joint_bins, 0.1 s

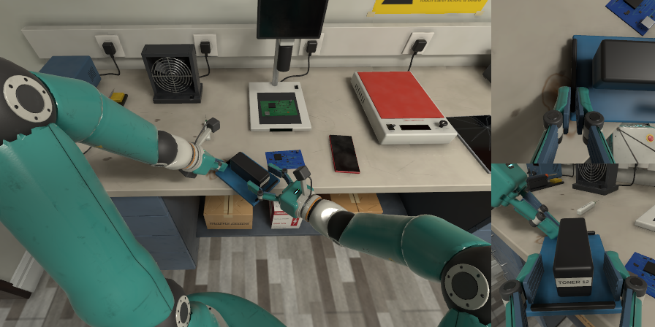R joints -32 61 103 113 52 17, 419 288 53, 1 98 -18, 100 -1 0, 66. L joints 44 0 139 87 14 47, 382 409 31, 61 0 -79, 0 -100 0, 6. Torso joints 501. Camera 115 53 592, 45 43 -78, 69 -72 0

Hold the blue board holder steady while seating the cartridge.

129 115 134 118 119 139 176 128 128 128 128 128 128 0 128
